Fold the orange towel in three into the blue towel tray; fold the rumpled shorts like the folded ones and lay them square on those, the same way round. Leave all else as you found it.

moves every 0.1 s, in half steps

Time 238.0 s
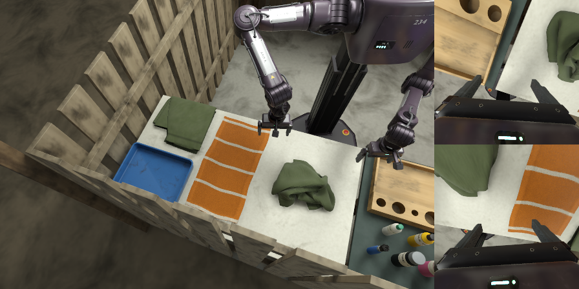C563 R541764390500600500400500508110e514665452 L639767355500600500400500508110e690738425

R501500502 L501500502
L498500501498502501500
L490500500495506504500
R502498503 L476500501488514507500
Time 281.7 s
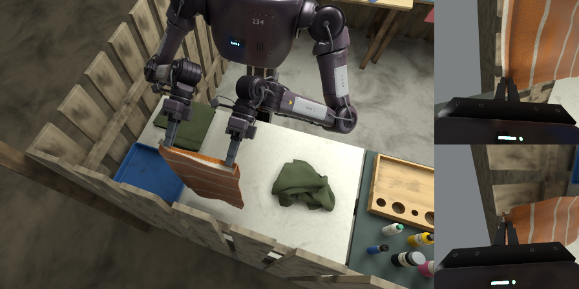C563 R450670333468547418517588544004e424700433 L494670316467547418518588544004e586696365

Re516514500
Re517512499 L503498500498498501500
R494500499498498501500 L497498500
R488498497 L492498499497496500500
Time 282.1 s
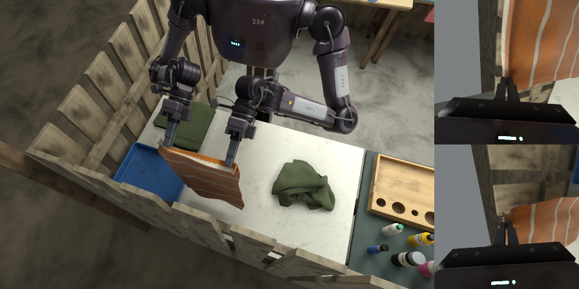C563 R449670332468547417516588544004e428703434 L493670316468547418517588544004e586695364

R481498495500498500500 L484498500499496498500
R475500494500496500500 L480498498500496500500
R471498492499496498500 L478500497500494500500
R471496492498496501500 L476498499498494501500
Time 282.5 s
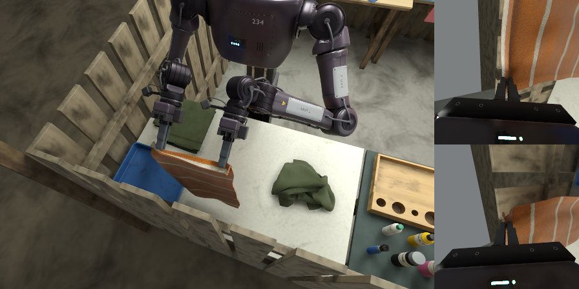C563 R444669330472547417516588545004e436708435 L489670315471547417515588544004e582691360

R470496491498496501500 L475496497498494501500
R467498490498496501500 L472496497500494500500
R465498492498496501500 L472498497500494500500
R465498492500494500500 L472498497499492498500
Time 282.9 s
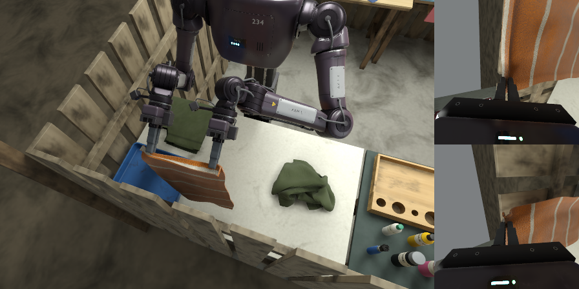C563 R437669328475547415513588545004e447712433 L482669314474547416513588545004e577686355

R467496490500494500500 L473498498499492498500
R470496491498496501500 L475496497498494501500
R471496492498498501500 L478496497498494501500
R472496494498498501500 L479498499500494500500
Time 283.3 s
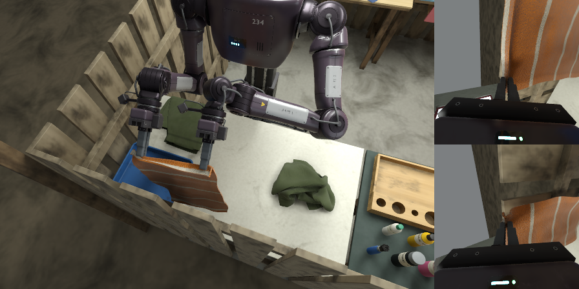C563 R430669325478547414512588545004e460712428 L476668313478546414512589545004e570681352

R475494494498496501500 L482498499500494500500
R479496496 L484498500
R487496500 L492498499498496501500
R494498502
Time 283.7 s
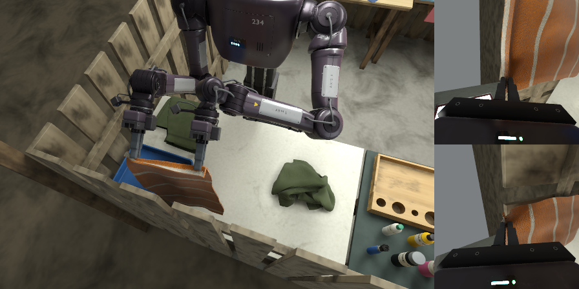C563 R427669324480546414511589545004e466710423 L473668313480546414510589545004e566679351

hold
R500498503500500500500
hold
hold
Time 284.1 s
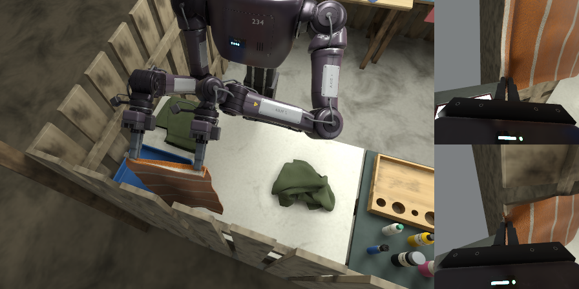C563 R427669324481547414511588545004e467710422 L473668313480546414510589545004e566679351

hold
hold
B499499500
B495494497
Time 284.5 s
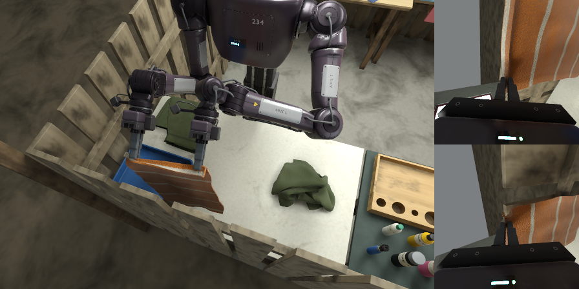C563 R426669324480547414511588546004e467710423 L473669313480547414510589545004e566679351

B487484492
B478473487
B470464484
B465458481
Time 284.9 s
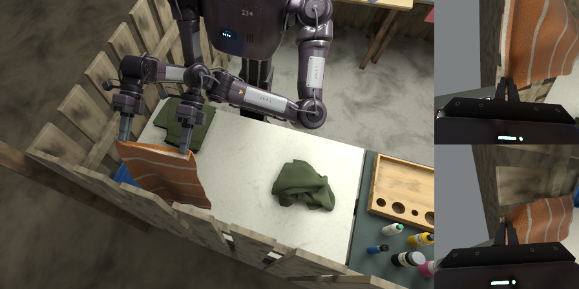C563 R413669343477547415513588545004e460710437 L459669330476546415512589545004e556679362

B462455478
B461454477
B462455479
B465458481
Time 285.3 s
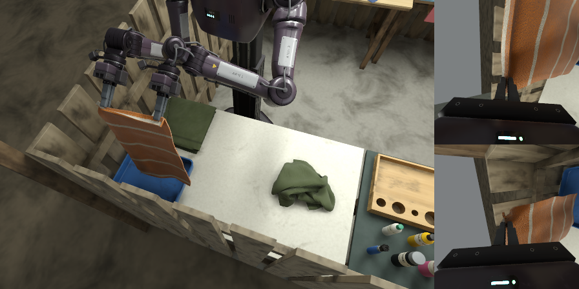C563 R393669374471547416516588544004e446710464 L438668358471546416515589544004e537679383

B470465483
B477473486
B485482491
hold
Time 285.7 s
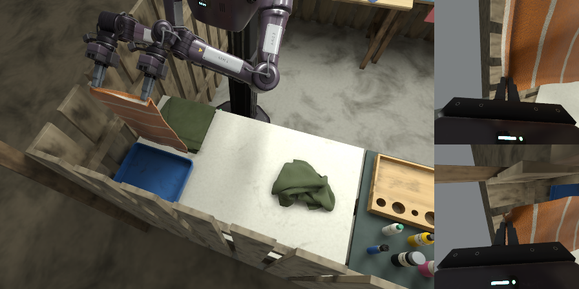C563 R383669392468547417517588543004e439710482 L428668375468546417516589543004e526679397

hold
hold
hold
hold
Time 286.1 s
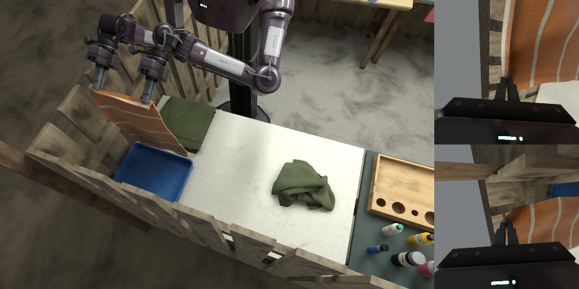C563 R385669389468547418517588544004e439710482 L429669372468547418516588544004e526679397

hold
hold
hold
hold
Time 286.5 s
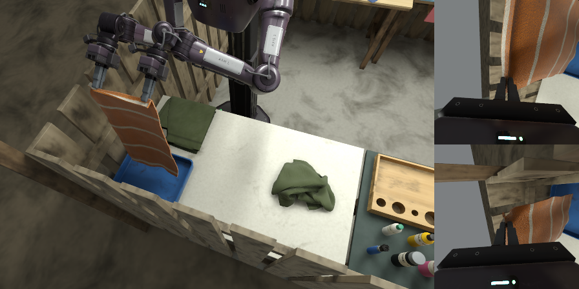C563 R384669390468547418517588544004e439710482 L429668373468546418516589544004e526679397

hold
R501500504500500500500 L501500504500500500500
hold
hold
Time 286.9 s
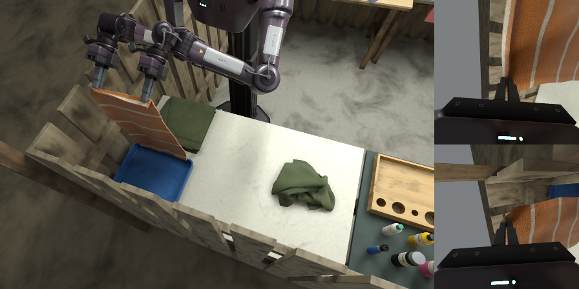C563 R384669391469547418517588544004e439710482 L428669373467547418516588544004e526679398

R503496500
hold
hold
hold
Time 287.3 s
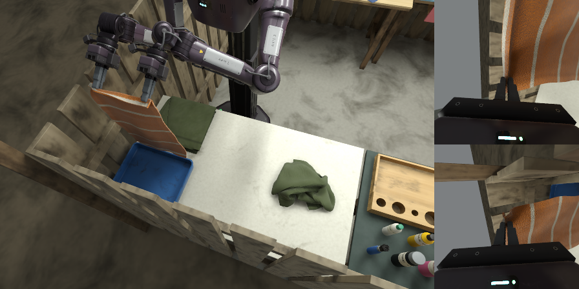C563 R384669390469547418517588544004e439710482 L428669373468547418516588544004e526679398

hold
hold
hold
hold
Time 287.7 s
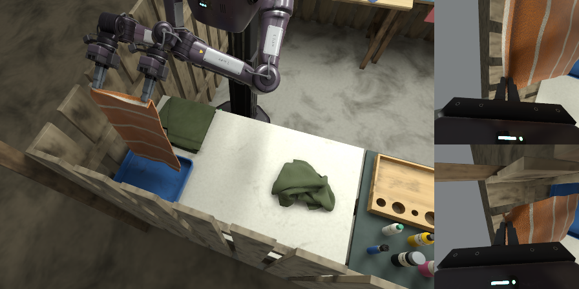C563 R384669390469547418517588544004e439710482 L428669373468547418516588544004e526679398

hold
hold
hold
hold
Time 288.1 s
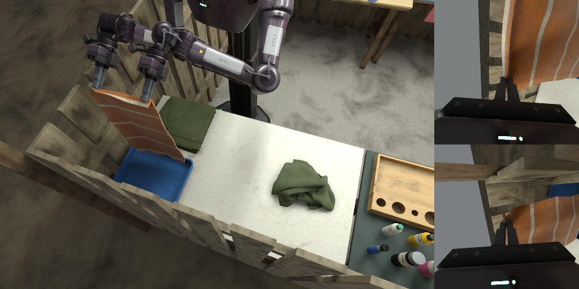C563 R384669390469547418517588544004e439710482 L428669373468547418516588544004e526679397

hold
hold
hold
hold
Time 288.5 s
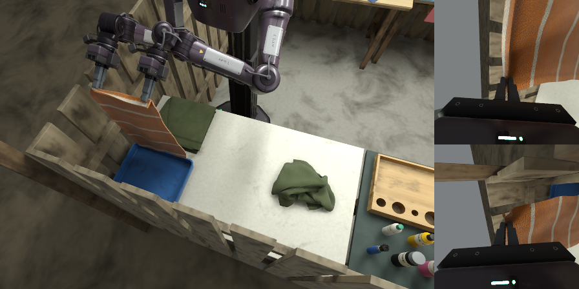C563 R384669390469547418517588544004e439710482 L428669373468547418516588544004e526679397

hold
hold
hold
hold
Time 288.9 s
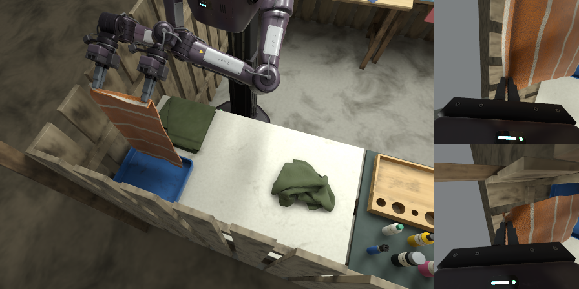C563 R384669390469547418517588544004e439710482 L428669373468547418516588544004e526679397

hold
hold
hold
hold
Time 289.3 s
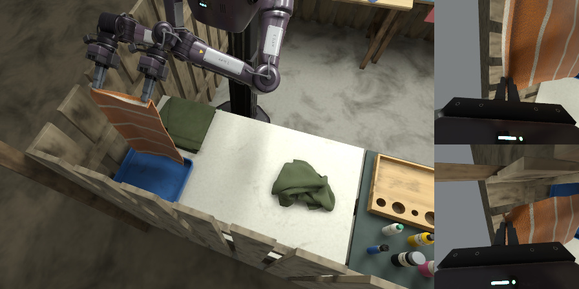C563 R384669390469547418517588544004e439710482 L428669373468547418516588544004e526679397

hold
hold
hold
hold
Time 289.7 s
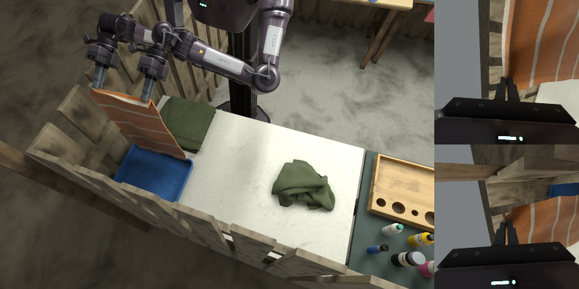C563 R384669390469547418517588544004e439710482 L428669373468547418516588544004e526679397

hold
hold
hold
hold
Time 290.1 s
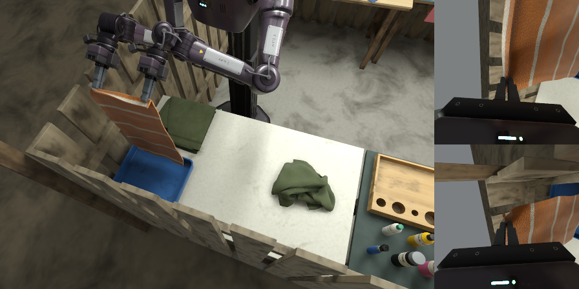C563 R384669390469547418517588544004e439710482 L428669373468547418516588544004e526679397

hold
hold
hold
hold
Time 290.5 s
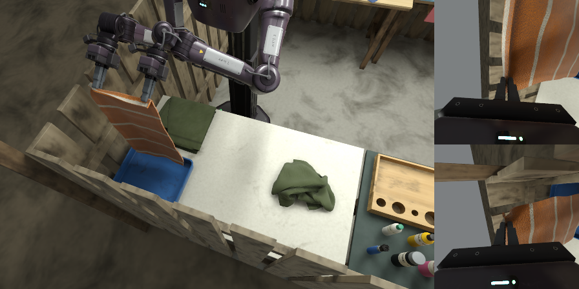C563 R384669390469547418517588544004e439710482 L428669373468547418516588544004e526679397

hold
hold
hold
hold
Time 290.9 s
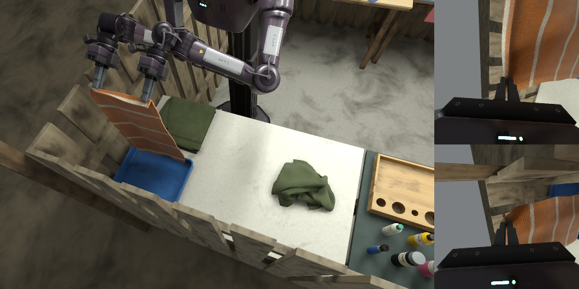C563 R384669390469547418517588544004e439710482 L428669373468547418516588544004e526679397

hold
hold
hold
hold
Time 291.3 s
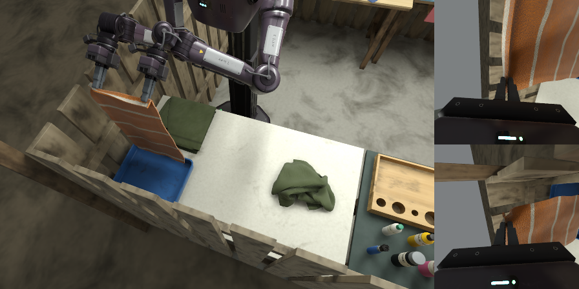C563 R384669390469547418517588544004e439710482 L428669373468547418516588544004e526679397

hold
hold
hold
hold
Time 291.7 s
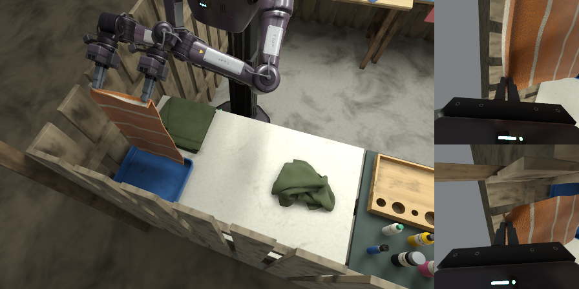C563 R384669390469547418517588544004e439710482 L428669373468547418516588544004e526679397

hold
hold
hold
hold
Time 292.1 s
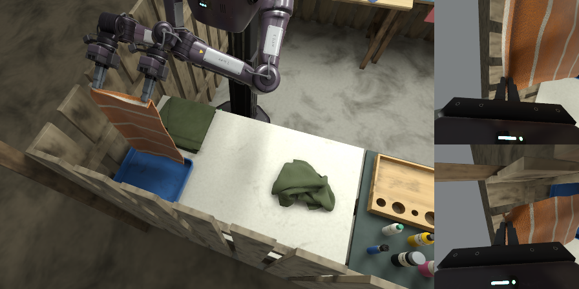C563 R384669390469547418517588544004e439710482 L428669373468547418516588544004e526679397

hold
hold
hold
hold
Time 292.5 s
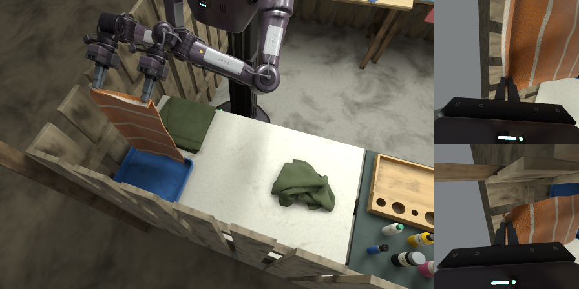C563 R384669390469547418517588544004e439710482 L428669373468547418516588544004e526679397

hold
hold
hold
hold
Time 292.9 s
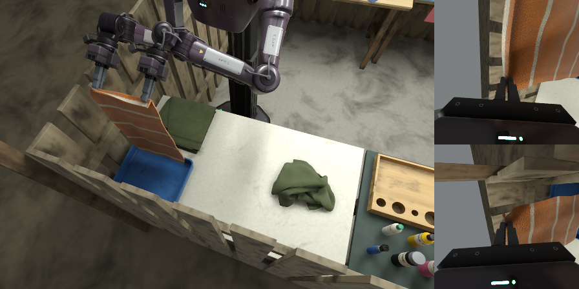C563 R384669390469547418517588544004e439710482 L428669373468547418516588544004e526679397

hold
hold
hold
hold
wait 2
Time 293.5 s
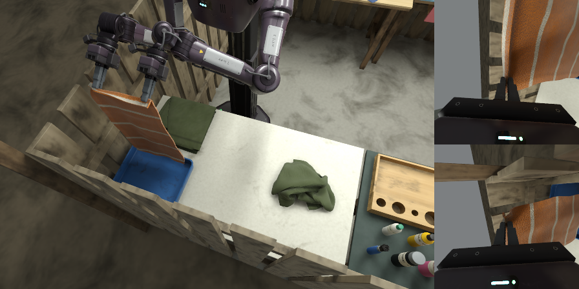C563 R384669390469547418517588544004e439710482 L428669373468547418516588544004e526679397

hold
hold
hold
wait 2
R502508506 L505508503
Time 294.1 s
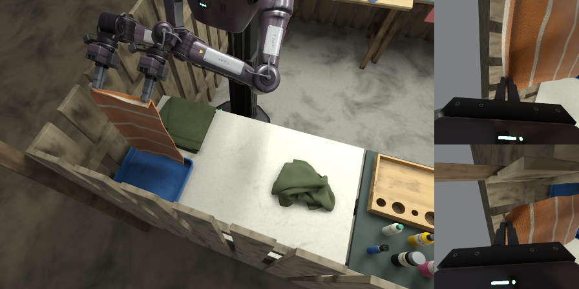C563 R384669390469547418517588544004e439710482 L428669373468547418516588544004e526679397

R505518509 L508518507
R507522509 L509522508
R506524508 L508522507
R503522508 L507522505
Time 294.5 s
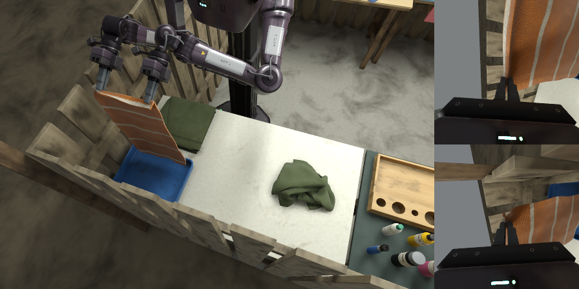C563 R385673391469547418517588544004e440712486 L429673374467547418516588544004e528679397

R502520506 L505522503
R502518506 L505520503502500499500
R502518506500502500500 L504518505
R501518504 L504518505
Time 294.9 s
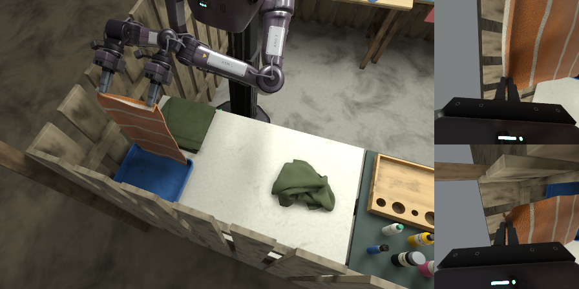C563 R386677392468547418517588544004e440713490 L430677375467548418517588545004e530680397

R501516504 L504518502
R502516503503500500500 L504516502
R502516503 L504516502502500499500
R500516503 L503514500
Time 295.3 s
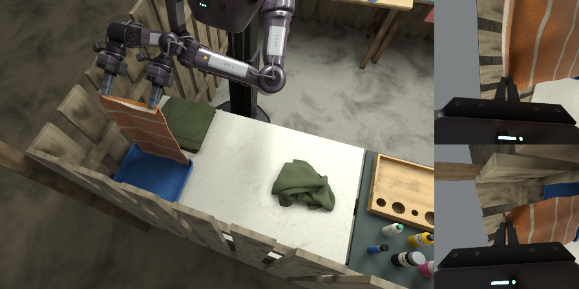C563 R386681392468548418517587545004e439714493 L430681375468548419517588545004e531681397

R500514503 L503514500
R500512503 L503514500
R500512500502502499500 L502514499
R498512497 L500512497502498499500
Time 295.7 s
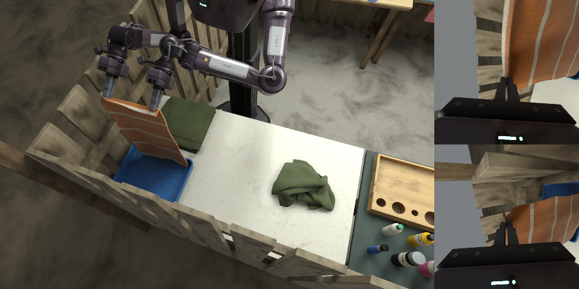C563 R386684392468549419518587546004e439715495 L430684375468548419517587545004e532681397

R496512495 L501512494
R496512495500500500500 L499512496502500499500
R496510495502500499500 L499510493
R498508494 L499508493
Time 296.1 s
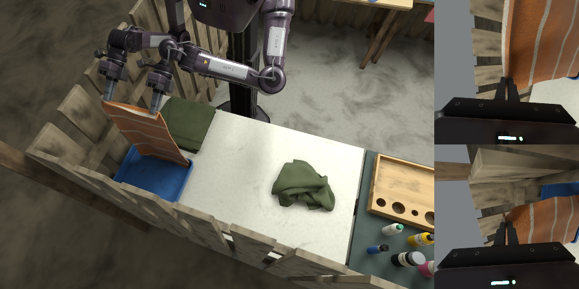C563 R385687390469550419518587547004e438715495 L429686373468550419518587547004e532683398

R497506492 L498508491
R495506491 L498508491
R495508491 L497506490502500499500
R494508489 L497506487
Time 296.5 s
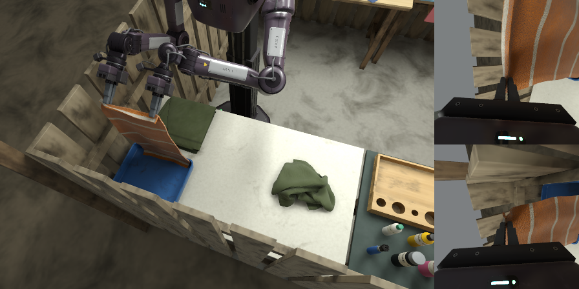C563 R384688388469550419518586547004e437715495 L429688371468551420518586547004e532684399

R494506489503500500500 L497506487
R494504487 L497506487
R493504485 L498506484
R493504485 L496504482
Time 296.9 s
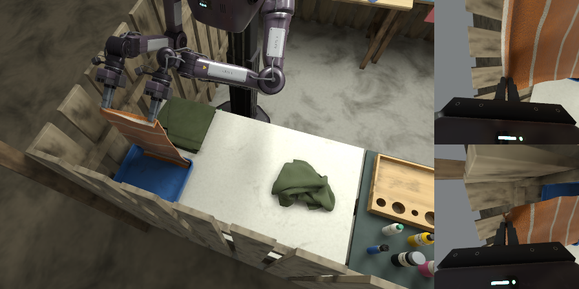C563 R383690384469552420518586548004e434714493 L427690367468551420519586547004e531684400

R493504485e478496495 L495504484
R492504483 L494504482
R490502485 L494504482502500499500
R495500491 L499502488
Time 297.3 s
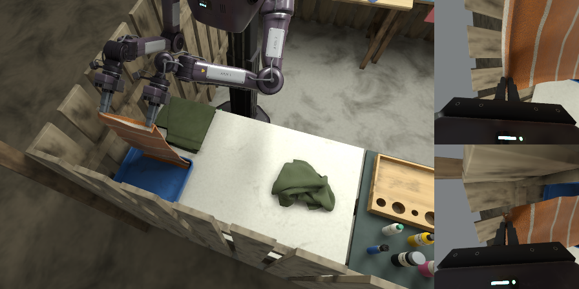C563 R381691380469551420518586548004e431713491 L425691363468552420519586548004e530686401

hold
hold
hold
hold
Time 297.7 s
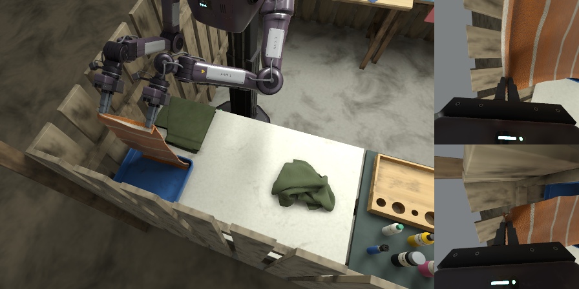C563 R381691380469551420518586548004e431713491 L426691363468552421519586548004e530686401

hold
hold
hold
hold
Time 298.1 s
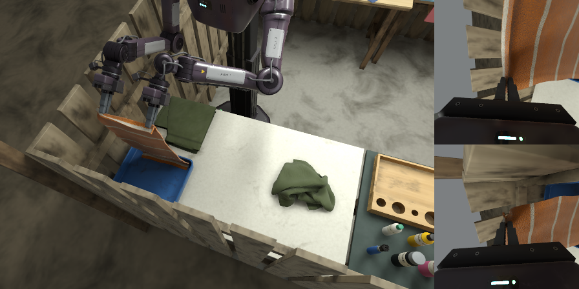C563 R381691380469551420518586548004e431713491 L425691363468552421519586548004e530686401

hold
R498500497 L500498497
R495500491 L498498491
R496500488 L496500485
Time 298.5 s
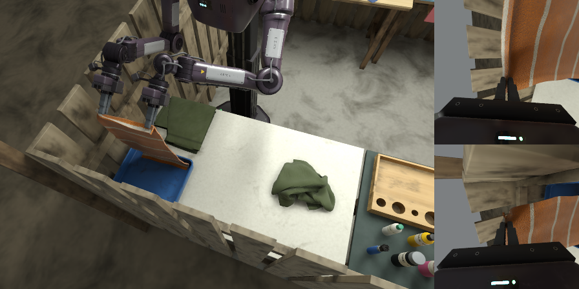C563 R381691379469551420518586548004e430713490 L425691362468552421519586548004e529686401

R494498487502502499500 L496500485
R493498485 L495500484
R492500483 L495500481
R492500483 L495500481
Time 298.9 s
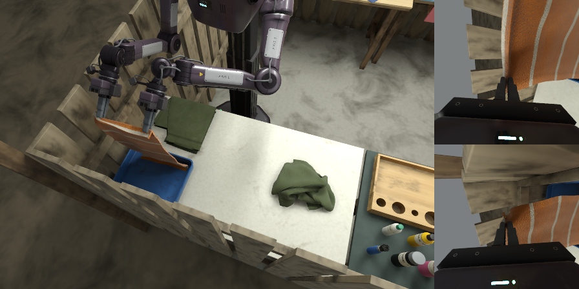C563 R379691375469552421519585549004e428711487 L423691358468552421519586548004e528686401

R492500483 L496500482502498499500
R492498483500500500500 L495498484
R493498485 L495498484
R496500488 L497498487
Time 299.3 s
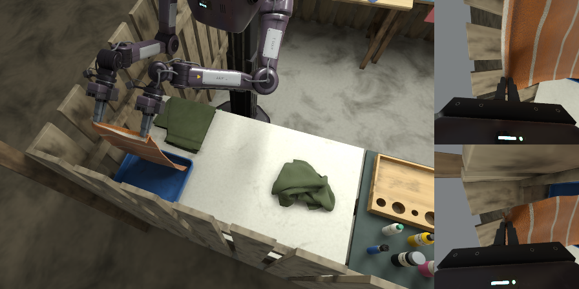C563 R378691371469552421519585549004e426709484 L422691354469553421519585549004e526687402

R497500492 L499500488500500500500
R498498497
hold
hold
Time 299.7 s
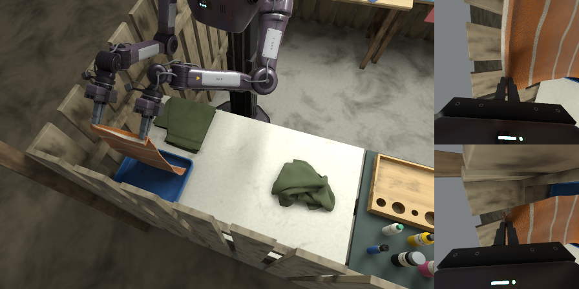C563 R377691369469552421519585549004e426708483 L421691352469553421519585549004e525687402

L503498500
hold
hold
hold
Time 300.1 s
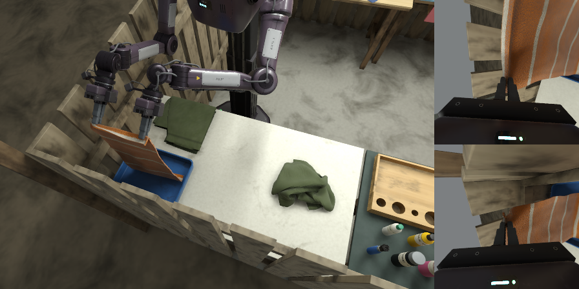C563 R377691369469552421519585549004e426708483 L421691352469553421519585549004e525687402

hold
hold
hold
hold
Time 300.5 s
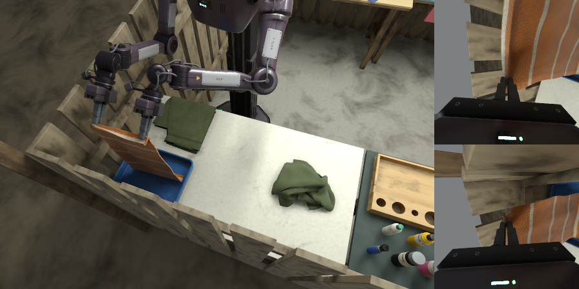C563 R377691369469552421519585549004e426708483 L421691352469553421519585549004e525687402

hold
hold
hold
hold
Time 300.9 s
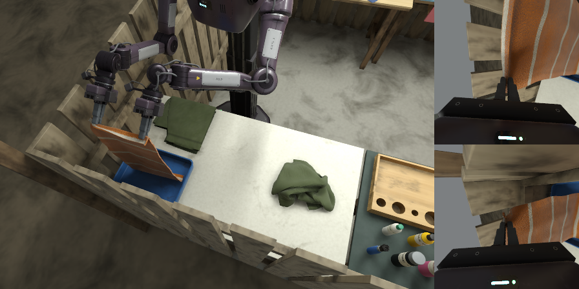C563 R377691369469552421519585549004e426708483 L421691352469553421519585549004e525687402

hold
hold
hold
hold
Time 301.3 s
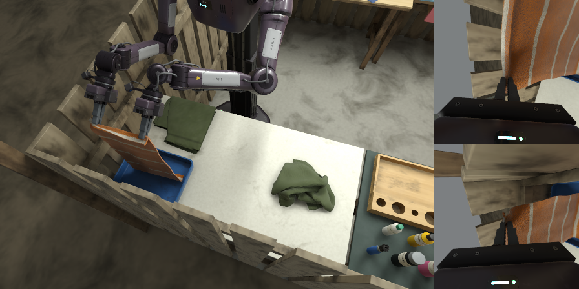C563 R377691369469552421519585549004e426708483 L421691352469553421519585549004e525687402

hold
hold
hold
hold
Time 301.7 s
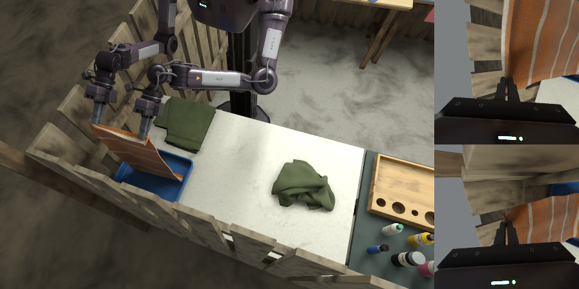C563 R377691369469552421519585549004e426708483 L421691352469553421519585549004e525687402

hold
hold
hold
hold
hold
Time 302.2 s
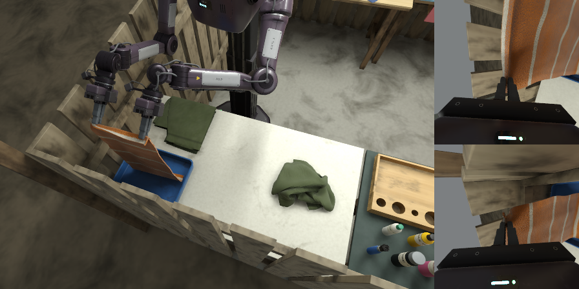C563 R377691369469552421519585549004e426708483 L421691352469553421519585549004e525687402

hold
hold
hold
hold
